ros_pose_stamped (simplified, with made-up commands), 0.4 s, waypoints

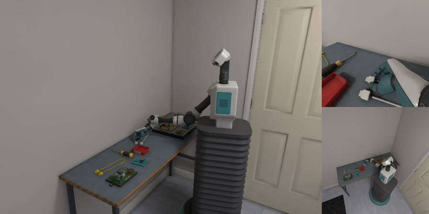R 644 -31 13, 1 71 -71, 100 -1 0, 5, tips 17 33 124, 17 62 126, 6 44 69, -10 40 61, -21 41 55. Base. Camera 68 1635 888, 21 -93 -31, -97 -22 1
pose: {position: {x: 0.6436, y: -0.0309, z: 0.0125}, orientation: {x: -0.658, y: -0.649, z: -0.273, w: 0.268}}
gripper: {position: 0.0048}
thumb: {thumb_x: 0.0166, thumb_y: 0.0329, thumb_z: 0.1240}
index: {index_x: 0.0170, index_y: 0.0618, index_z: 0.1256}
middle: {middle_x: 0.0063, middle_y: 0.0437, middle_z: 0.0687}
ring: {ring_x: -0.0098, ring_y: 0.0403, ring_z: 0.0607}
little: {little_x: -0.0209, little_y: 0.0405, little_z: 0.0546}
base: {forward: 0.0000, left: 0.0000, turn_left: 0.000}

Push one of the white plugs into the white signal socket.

pose: {position: {x: 0.6403, y: -0.0326, z: 0.0228}, orientation: {x: -0.655, y: -0.649, z: -0.271, w: 0.276}}
gripper: {position: 0.0000}
thumb: {thumb_x: 0.0186, thumb_y: 0.0629, thumb_z: 0.1110}
index: {index_x: 0.0210, index_y: 0.0298, index_z: 0.1106}
middle: {middle_x: 0.0063, middle_y: 0.0437, middle_z: 0.0647}
ring: {ring_x: -0.0098, ring_y: 0.0413, ring_z: 0.0567}
little: {little_x: -0.0210, little_y: 0.0406, little_z: 0.0520}
base: {forward: 0.0001, left: 0.0000, turn_left: 0.000}
